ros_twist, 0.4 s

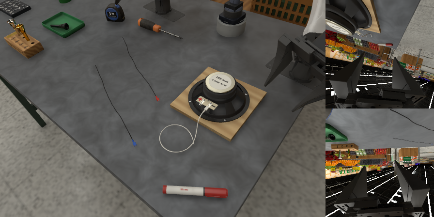R 285 -313 144, 85 9 -52, -19 97 -14, 75. L 284 333 120, 78 -24 -58, 18 97 -17, 75. Camera 675 442 515, -37 -52 -77, -73 67 -10

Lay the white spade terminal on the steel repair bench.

right_twist: {linear: {x: 0.000, y: 0.000, z: 0.000}, angular: {x: 0.00, y: 0.00, z: 0.00}}
right_gripper: {position: 0.075}
left_twist: {linear: {x: 0.104, y: -0.123, z: 0.019}, angular: {x: -0.04, y: 0.85, z: -0.03}}
left_gripper: {position: 0.025}
